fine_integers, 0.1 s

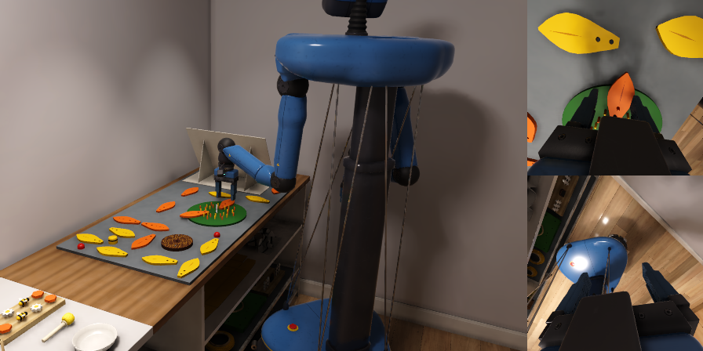R 239 -215 769, 0 0 -100, 0 -100 0, 94. L 382 352 804, 0 0 -100, -73 -68 0, 60. Base. Camera -1365 993 1527, 86 -40 -32, -41 -91 4
23948,-21515,76853,31414,17,26,9400,38197,35169,80381,-28796,12487,-39,6007,0,0,0

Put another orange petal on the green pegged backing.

23999,-21488,76846,31412,17,17,9400,41956,37001,80557,-28687,12738,-38,7007,6,-8,-2
